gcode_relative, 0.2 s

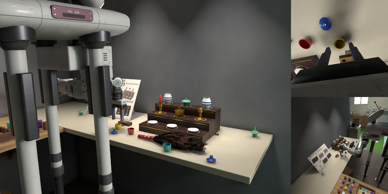R 588 223 71, 0 0 -100, -4 100 0, 57. Base. Camera -444 -776 485, 78 59 -20, 60 -80 -2

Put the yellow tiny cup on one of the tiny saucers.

G91 G1 X0.1 Y0.4 Z-18.3
